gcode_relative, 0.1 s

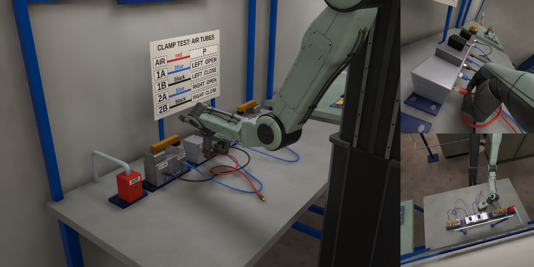R 4 -596 46, 3 -17 -99, -98 -19 0, 0, tips 22 47 128, 25 65 131, 8 53 81, -13 49 72. Base. Camera 777 468 689, -52 -77 -38, -82 57 -2

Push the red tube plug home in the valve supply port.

G91 G1 X0.8 Y-2.5 Z0.5
M100 (middle) -0.1 0.0 -1.2
M100 (ring) 0.0 0.4 -1.0
